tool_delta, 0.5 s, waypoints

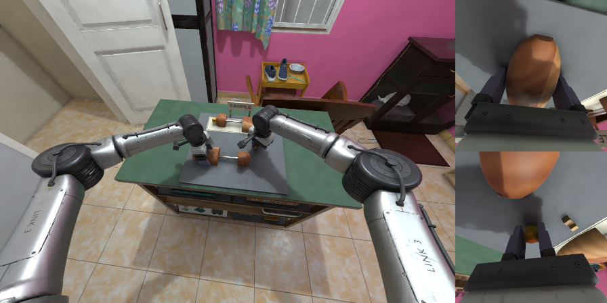R 138 550 403, 2 100 4, -70 -2 71, 25. L -89 563 366, 24 97 -3, 12 0 99, 83. Camera 594, 0 83 56, 100 0 0

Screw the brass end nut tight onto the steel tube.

R539482446486469476475 L477516505506501525460
